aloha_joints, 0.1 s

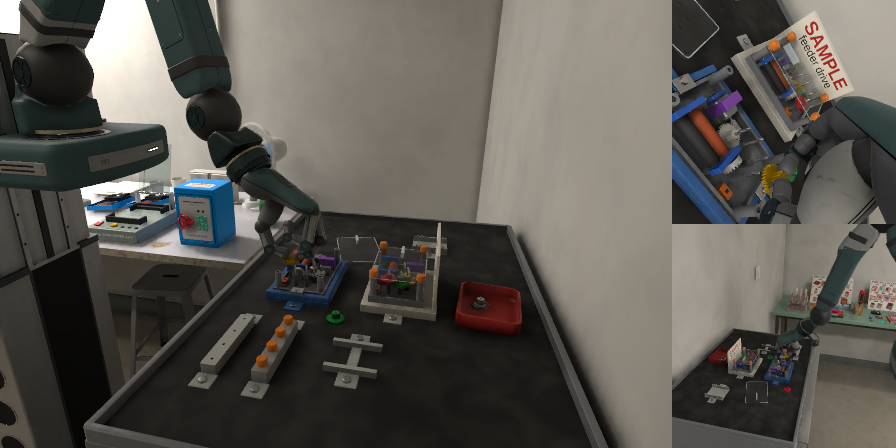R joints 14 31 131 -22 -24, 522 -118 54, 3 -26 -97, 100 8 1, 0, tips 18 37 106, 19 56 107, 6 45 63. Torso joints 788. Base. Camera 711 -655 315, -21 92 -33, 97 23 1
[0.252, 0.547, 2.279, -0.387, -0.414, 0.00, 0.018, 0.037, 0.106, 0.019, 0.056, 0.107, 0.006, 0.045, 0.063, 0.788, 0.000, 0.000, 0.000]

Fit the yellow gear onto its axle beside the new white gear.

[0.196, 0.580, 2.217, -0.360, -0.411, 0.00, 0.019, 0.041, 0.103, 0.020, 0.051, 0.105, 0.006, 0.045, 0.063, 0.788, 0.000, 0.000, 0.000]
